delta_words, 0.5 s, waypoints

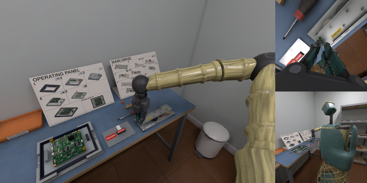R 17 534 481, 0 100 0, 88 0 -48, 14. Base. Head -20 35. Camera 605, 0 58 81, 100 0 0

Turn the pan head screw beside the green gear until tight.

R right 4 up 1 tipaway 1 ccw 43 B500500500
